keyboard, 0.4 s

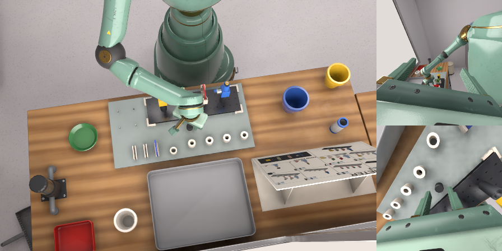R 15 1303 410, 0 100 1, -89 0 45, 40. L 314 845 693, -95 7 -30, -25 42 87, 110. Base. Camera 1367, 1 96 30, 100 -1 0

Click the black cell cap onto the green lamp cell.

R> f7
